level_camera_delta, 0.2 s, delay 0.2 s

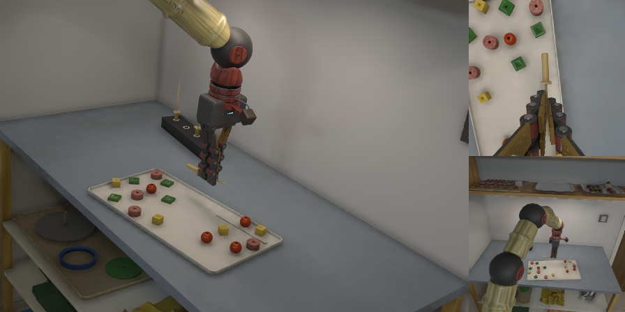R 23 605 1290, -4 100 4, 75 0 66, 2. Base. Camera 691, 5 40 92, 99 -12 0

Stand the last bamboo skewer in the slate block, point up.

R486494524483495497499 B500500500
